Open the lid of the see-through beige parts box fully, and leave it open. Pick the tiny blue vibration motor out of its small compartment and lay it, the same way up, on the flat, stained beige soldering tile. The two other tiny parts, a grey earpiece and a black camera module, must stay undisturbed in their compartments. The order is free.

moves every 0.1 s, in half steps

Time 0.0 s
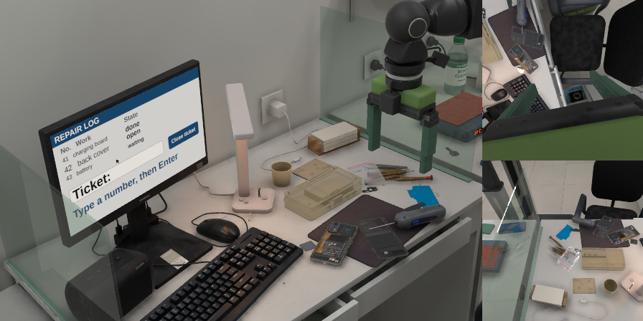C530 R563675546500600500565500424110e587608554

R500500500500500500460
R505500535501506497460
R510500590504516495460
R518500642506524491460
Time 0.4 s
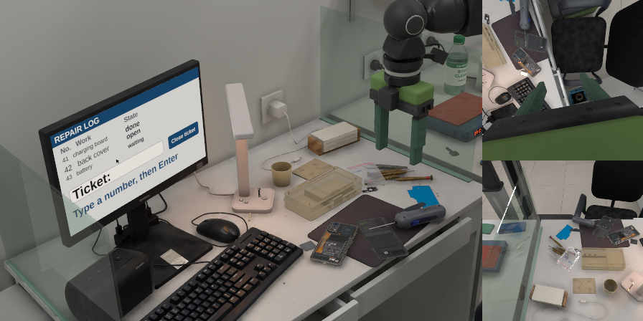C530 R564675553501600501562500421064e587608558

R521498671508528490460
R524498682507530488463
R524498686507532488500
R525496688508532487500
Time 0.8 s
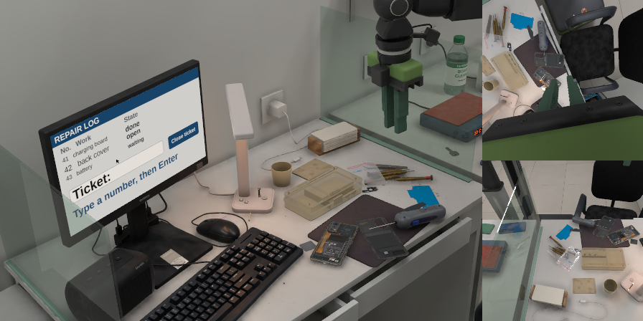C530 R568675581508600503548499412020e588608579

R525496688508532487500
R525496688511532488500
R525496688509532489500
R525494688511532488500
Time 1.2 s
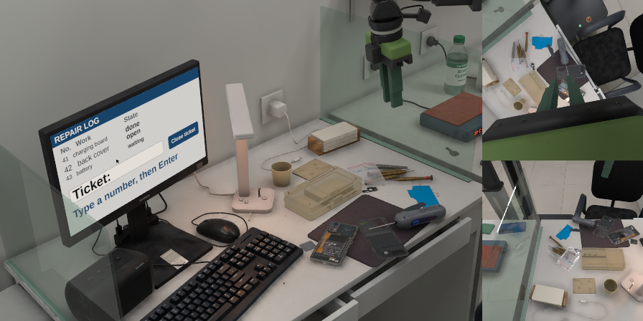C530 R572674610514599504532500405020e587608602

R525494688508532487500
R525492688510532486500
R525492688508532487500
R525492688511532488500
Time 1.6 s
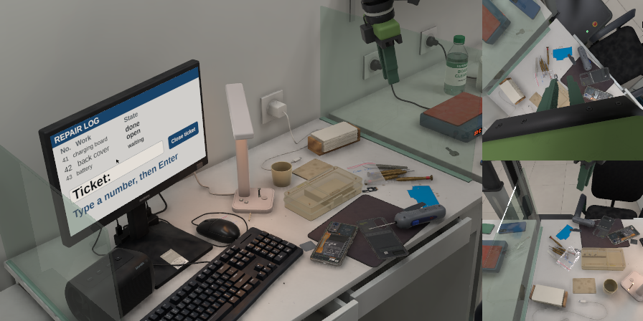C530 R576673639522597505515501401020e586608626

R524492686509532489500
R525492688511532488500
R524490686508532487500
R519492654508526490500
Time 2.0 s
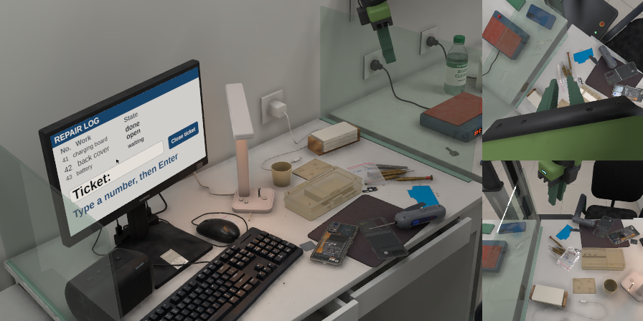C530 R580672667529596504498505400020e584608651

R514494599
R506496549505508497500
hold
hold
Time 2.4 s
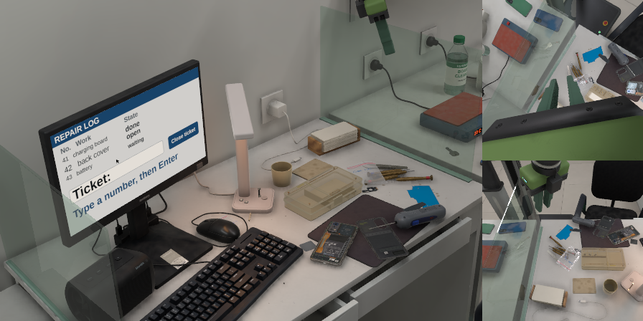C530 R582672676531595504493507400020e583608662

hold
hold
R499502498
R499508498e499508498
R500518500e500518500
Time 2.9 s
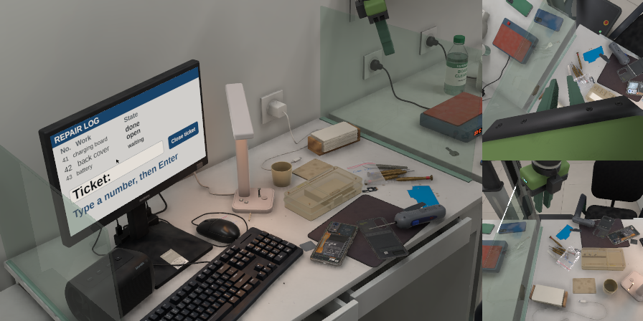C530 R582672676531595505493507401020e583608661

R500528500e498528501
R500540500e498540501
R500550500e500550500
R500560500e503556501
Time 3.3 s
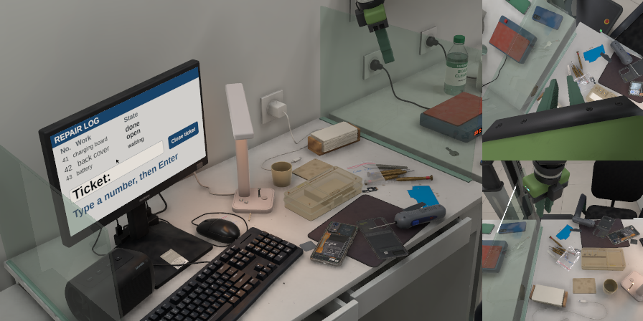C530 R582678676531595505493507401020e583614661

R500570500e506560501
R499574498e506562501
R499574498e506562501
R499574498e503562501
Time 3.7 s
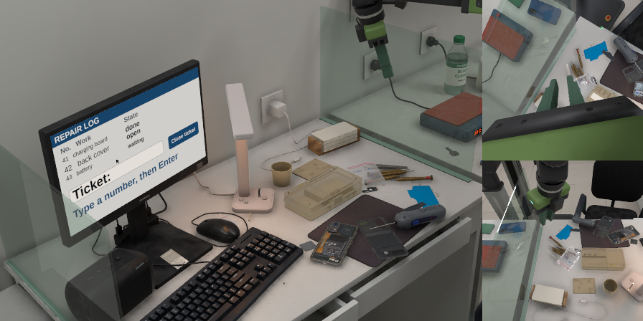C530 R582689676530595504493507400020e584623661

R500572500e501562502
R500572500e500562500
R500574500e501562502
R500574500e501562502
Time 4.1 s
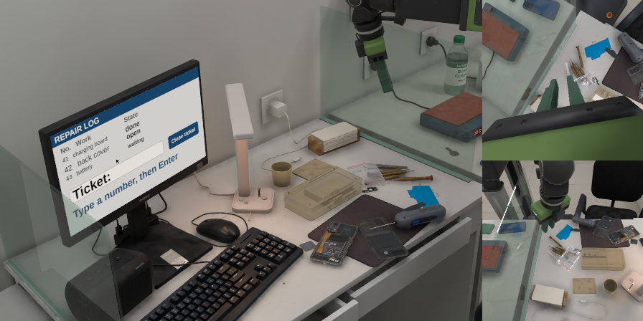C530 R582699676530595504493507400020e584633661

R500574500e501562502
R500574500e501562502
R500574500e500562500
R500570500e498562501
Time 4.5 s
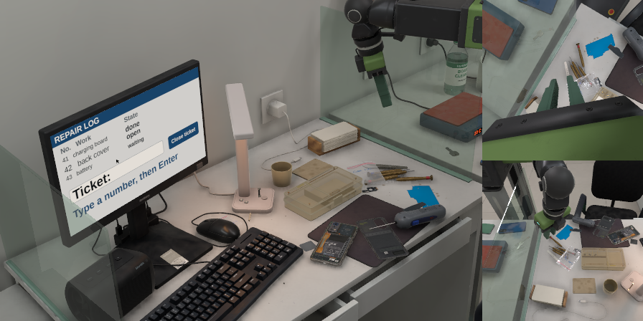C530 R582709676529595504493507400020e584643661

R500574500e500562500
R500574500e500562500
R499574498e500562500
R499572498e500562500
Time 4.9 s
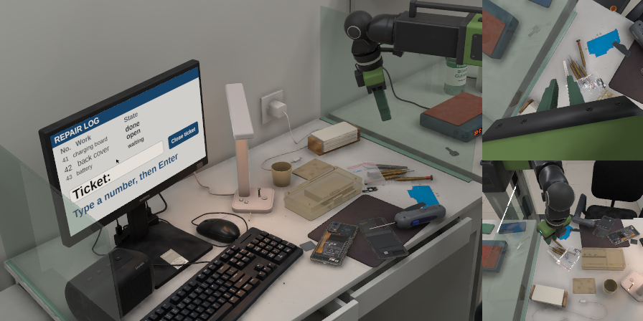C530 R582719676529595504493507400020e584653661

R500574500e500562500
R500574500e500562500
R500574500e501562502
R500572500e498562501
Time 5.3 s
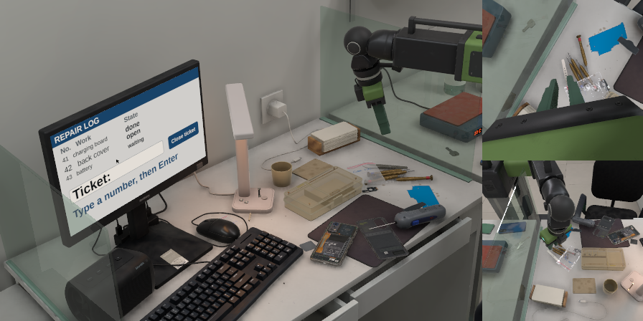C530 R582729676529595504493507400020e584663661

R500574500e500562500
R500572500e500562500
R500572500e498562501
R500568500e496562501
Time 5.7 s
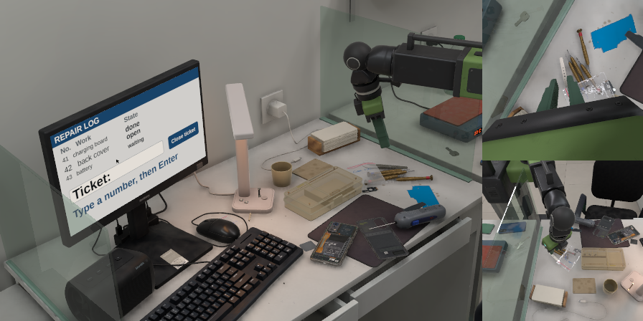C530 R582739676530595504493507400020e584673661

R499560498e490562499
R499548498e490552499
R499534498e493536500
R500518500e496520501
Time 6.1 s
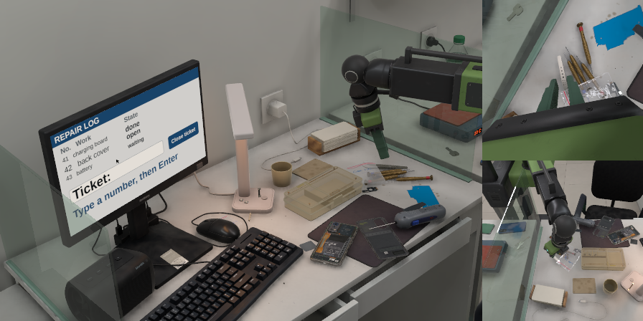C530 R582746676531595505493507401020e583682661

Re498510501
hold
hold
R501500502500500500497
R502500503
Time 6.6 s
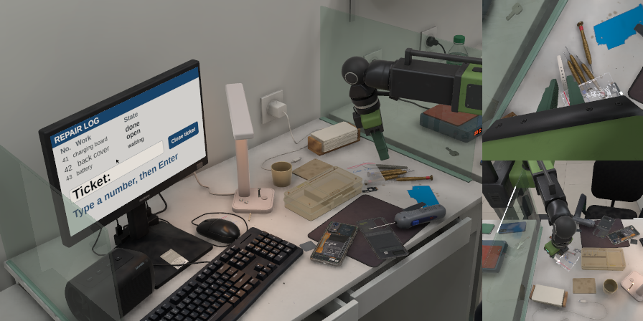C530 R582746676531595505493507401018e583683661

R504500502
hold
hold
hold
hold
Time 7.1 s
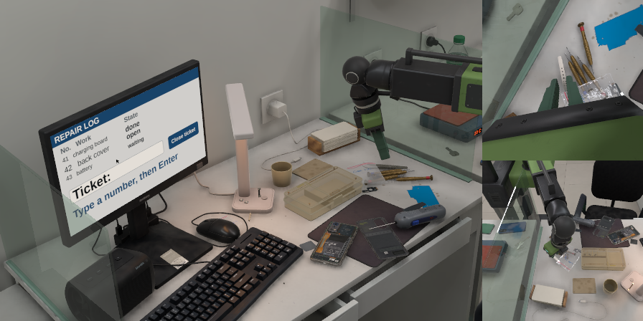C530 R582746676531595505493507401017e583683662

hold
R500506500e498506501
R500518500e498520501
R500536500e498536501
R500548500e498548501
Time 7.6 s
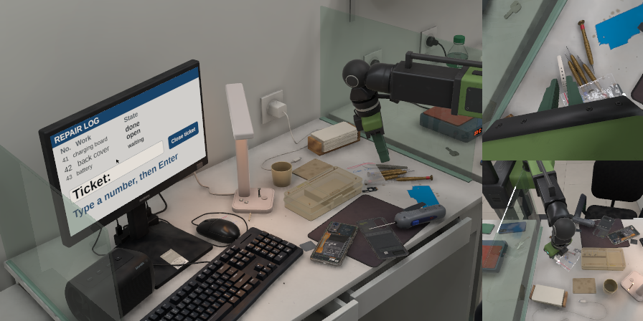C530 R582750676531595505493507401017e583685662

R500550500e498550501
R500538500e498538501
hold
hold
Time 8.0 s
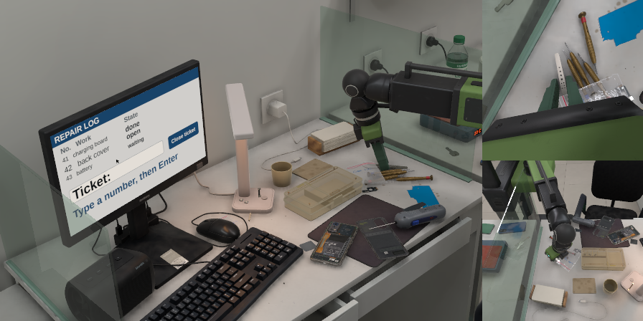C530 R582755676531595505493507401017e583692662

hold
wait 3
R498500501500500500496
hold
hold
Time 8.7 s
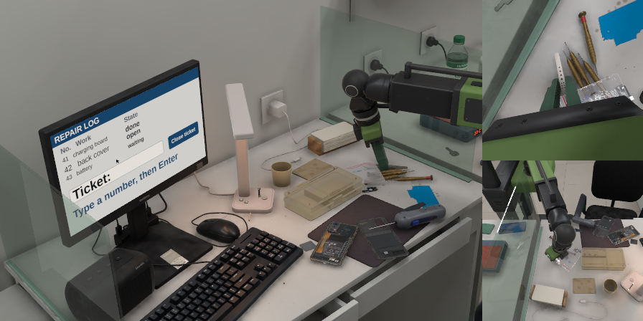C530 R582755677531595504493507400013e583692662

R500500500500500500497
hold
R500500500500500500497
hold
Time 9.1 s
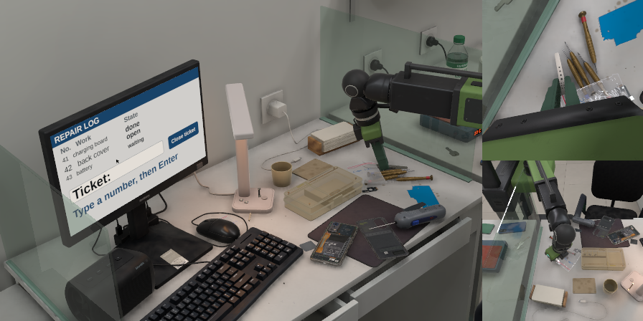C530 R582755677531595504493507400011e583692662

hold
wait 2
R508500504
R517500508
R526500514
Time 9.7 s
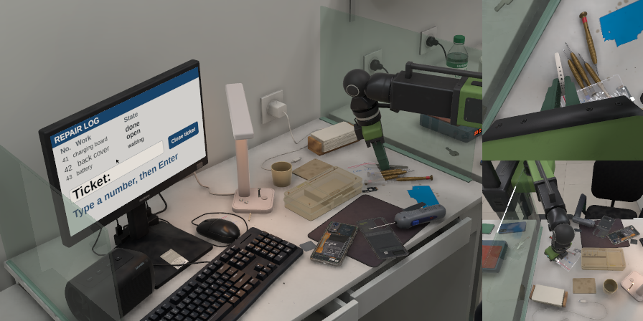C530 R583755677530595504493506400011e584692662

R533500516
R536498517
R499500503500500500500
hold
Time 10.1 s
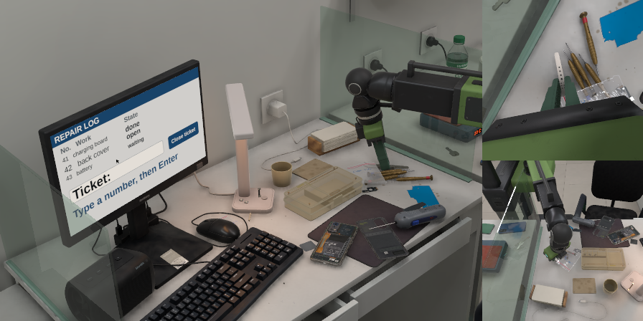C530 R583756677529596502492505400011e585692663

hold
hold
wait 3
R499496503
hold
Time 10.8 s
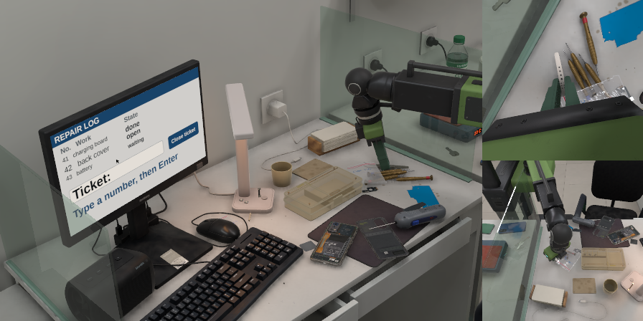C530 R583756677529596502493505400011e585692663

hold
hold
hold
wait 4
R507496503502500496500
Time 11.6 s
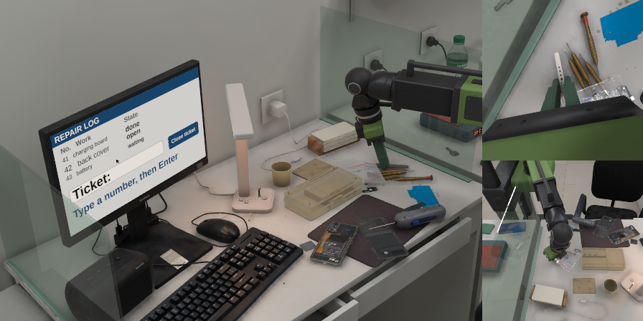C530 R583755677529596503493505400011e585691663

R514494507506500494500
R521494510
R525496512
R522498512
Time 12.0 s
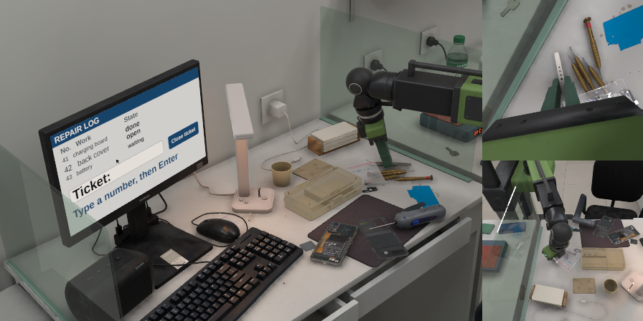C530 R585754678532595505493508401011e586691663

R516500509
R509500506
R504500502
hold
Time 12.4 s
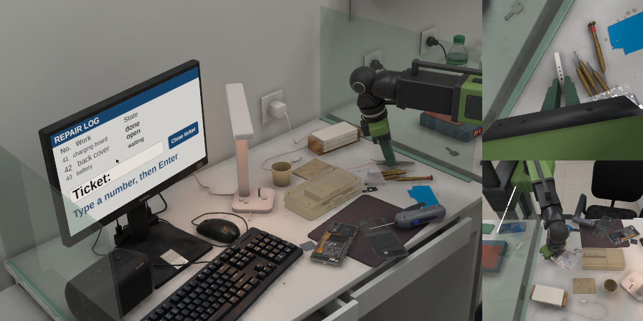C530 R588754680532595505493508401011e588691664

hold
hold
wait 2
R500490500e499490498
R500474500e499474498
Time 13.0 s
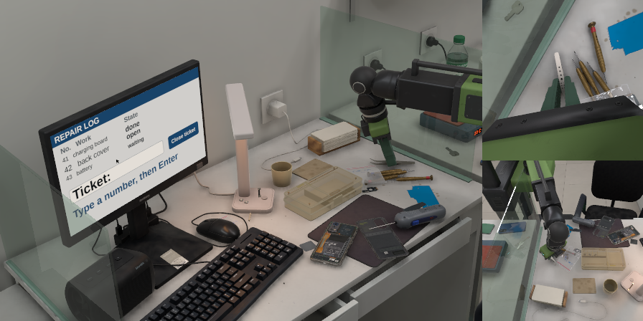C530 R588754680532595505493508401011e588691664

R500456500e499458498
R500446500e500448500
R500450500e500450500
R500464500e500466500
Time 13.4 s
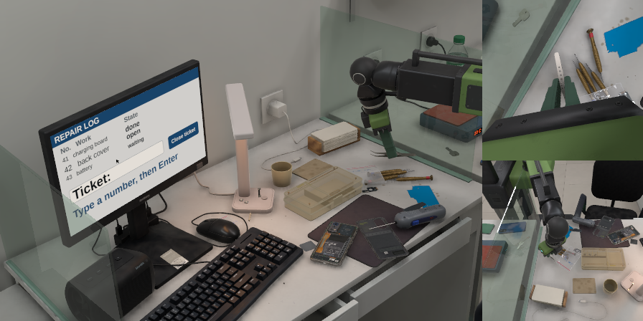C530 R588747680532595505493508401011e588684664

R500482500
hold
hold
hold
hold
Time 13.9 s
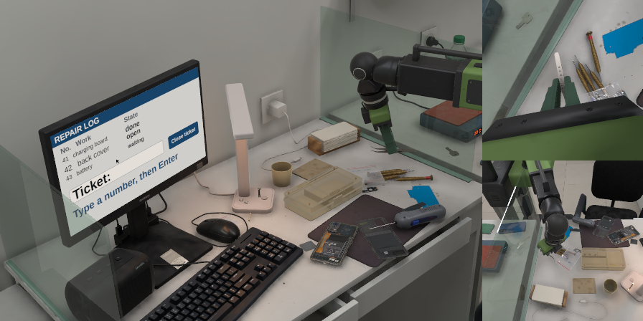C530 R588745680532595505493508401011e588681664

R488496489513500498500
R472492476528500498500
R446486452537500497500
R425482432539500498500
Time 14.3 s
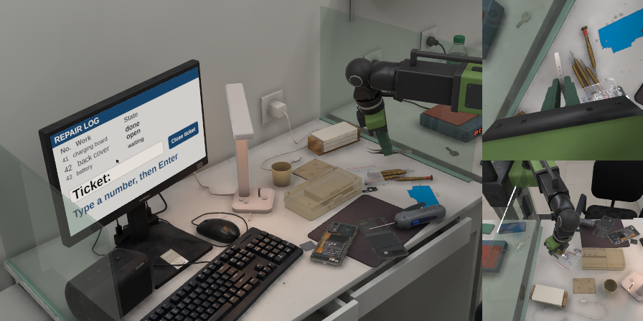C530 R583744675533593518493521403011e585681656

R410482416532500498500
R402484404526500499500
R401492400
R404498401504500499500
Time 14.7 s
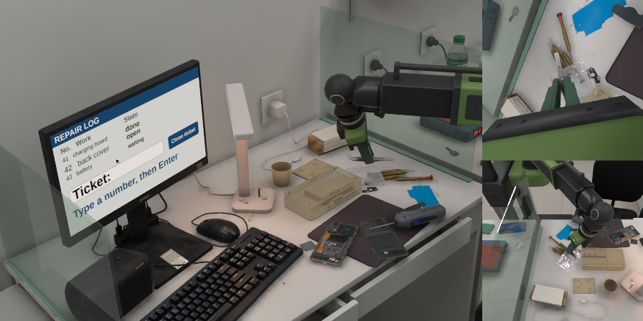C530 R568741661534589530493534406011e571681636

R413508407491500501500
R425514418478500503500
R444518434468500502500
R462518451463500503500
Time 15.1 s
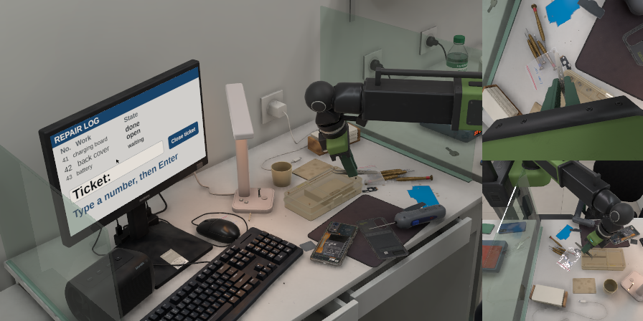C530 R556743649533592521493525403011e559681629

R477516470465500502500
R489512483471500503500
R494508492479500502500
R499504496487500502513
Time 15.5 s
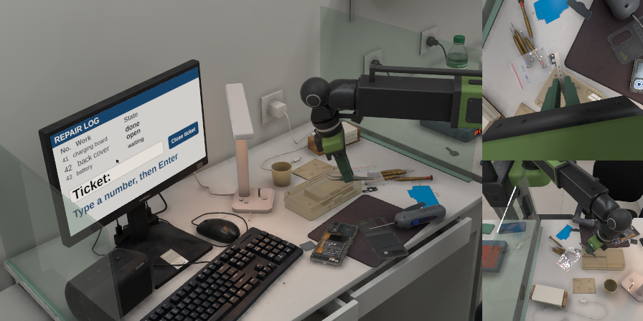C530 R554745646532594507493510401013e557682635

hold
hold
R500500500500500500500
hold
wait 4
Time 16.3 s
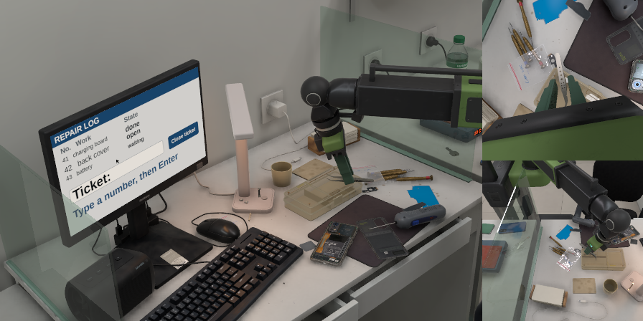C530 R554745646532595505493508401024e557682636

R500496500516500502500
R500492500530500502500
R500486500544498504500
R500480500549496508500
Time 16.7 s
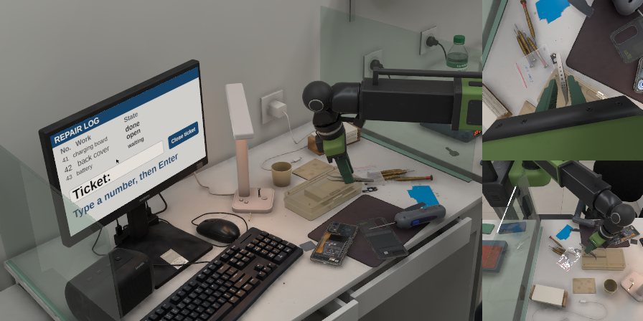C530 R554744646531593520493523403024e558681629

R500480500544496509500
R499480498537496509500
R500480500532496508500
R500478500530494509500
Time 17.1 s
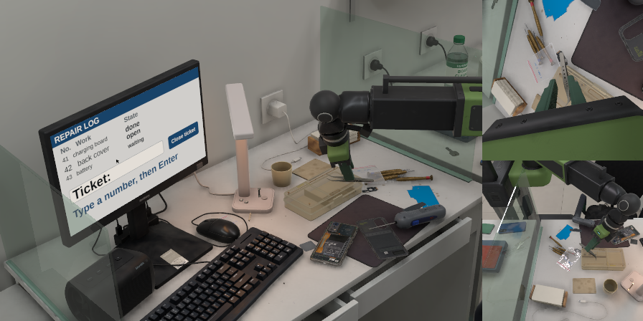C530 R554741646526588539493542410024e561681617

R509468496534492508500
R519456492542490508500
R527444489546490508500
R529436490548490506500
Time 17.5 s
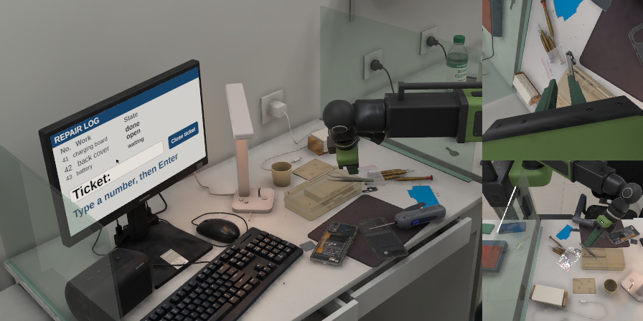C530 R557734645520579558496560420024e568681606

R529428490551490507500
R531422489551490507500
R530414487551490507500
R532410486551490507500
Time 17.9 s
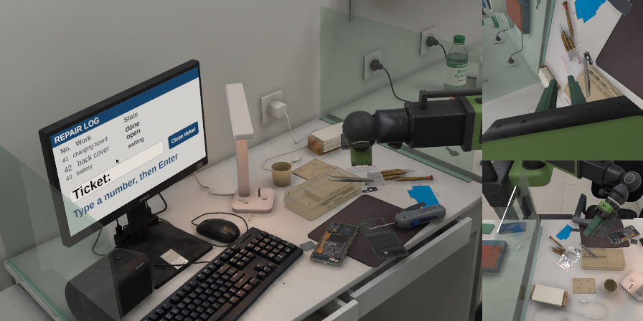C530 R562722643513561578497579439024e577681593

R530404484552490506500
R529404485549490505500
R521426488537494504500
hold
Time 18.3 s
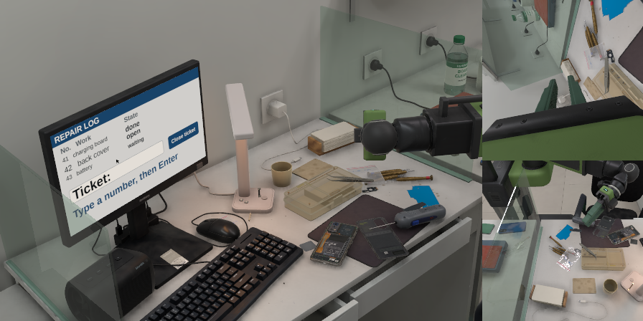C530 R566709641508542590497591458024e585681584

hold
R502492499504500499500
R501496502
hold
hold
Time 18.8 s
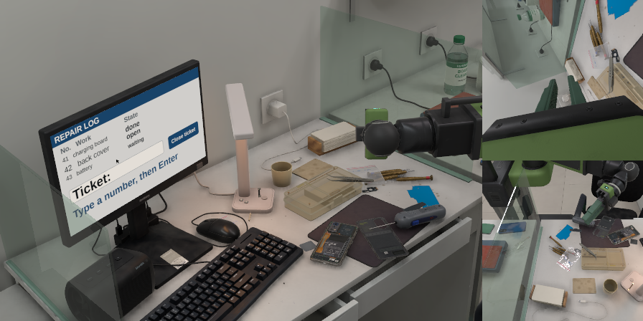C530 R566708641508539592497592461024e586681582

R500506500e500508500
R500518500e500520500
R500534500e500536500
R500552500e500548500
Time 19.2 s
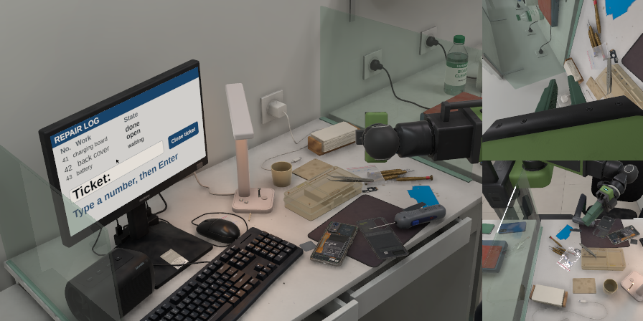C530 R566711641508539592497592461024e586684582

R500566500e501556502
R500572500e499560503
R500572500e499562503
R499572498e501562502
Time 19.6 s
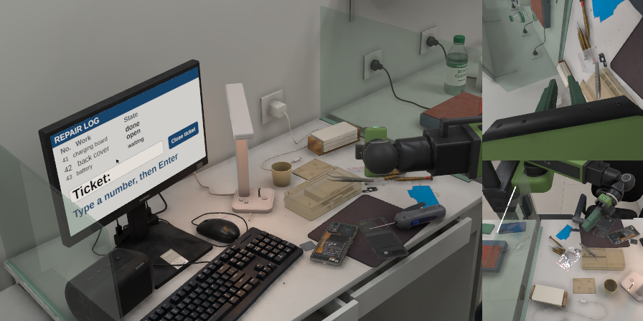C530 R566721641508540591497591460024e586693583

R499568498e500562500
R500570500e500562500
R500566500e500562500
R500566500e500562500
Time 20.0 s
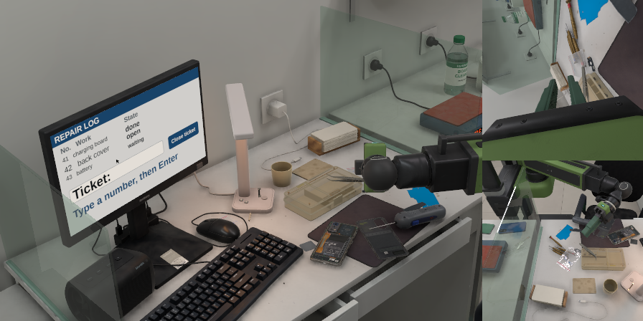C530 R566731641508541591497591459024e586703583

R500568500e500562500
R500566500e500562500
R500566500e500562500
R500562500e500562500
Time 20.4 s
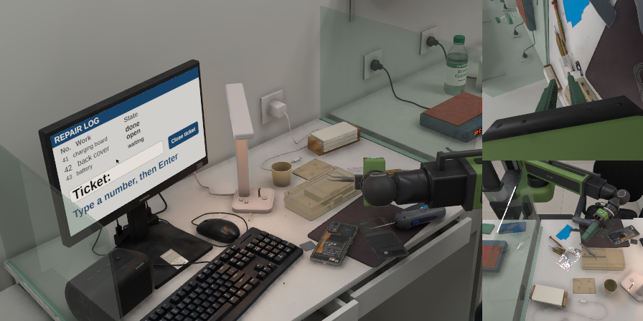C530 R566741641508541591497591460024e586713583

R500552500e501558497
R500536500e501542497
hold
hold
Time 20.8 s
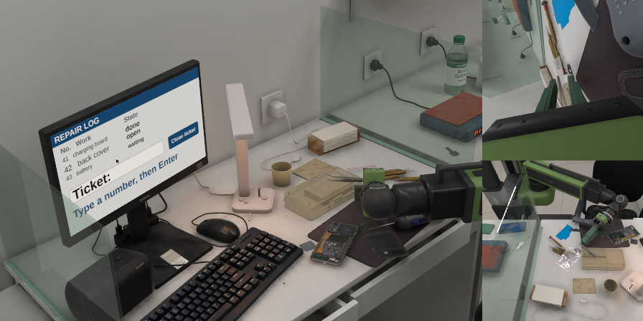C530 R566747641508539592497592461024e586720582

hold
hold
R501500512
R501500523
R502500535
